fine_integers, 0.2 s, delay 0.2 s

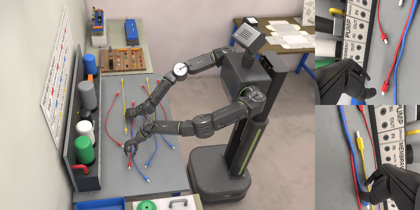R 693 -91 15, 10 -57 -82, 99 17 0, 7, tips 12 26 105, 13 53 106, 5 37 62, -8 34 56, -18 33 50. L 712 241 66, 16 55 -82, -96 29 0, 11, tips 13 -22 105, 13 -56 105, 5 -37 63, -8 -34 55, -18 -33 50. Base. Camera 728 1106 1279, -13 -71 -69, -99 14 4
69322,-9057,1529,16888,20043,-5342,668,1156,2571,10457,1300,5328,10570,534,3670,6217,-842,3402,5560,-1787,3283,5019,71238,24073,6626,-15601,20956,4860,1118,1283,-2236,10470,1306,-5572,10535,524,-3657,6277,-837,-3357,5530,-1758,-3289,4973,0,0,0

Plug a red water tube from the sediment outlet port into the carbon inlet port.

69165,-9167,1158,16873,20051,-5327,648,1251,2593,10465,1285,5343,10573,526,3667,6145,-848,3401,5587,-1776,3284,5072,71271,24049,6586,-15597,20962,4874,1136,1297,-2224,10473,1296,-5596,10539,529,-3667,6240,-858,-3417,5552,-1731,-3288,4973,-2,8,1
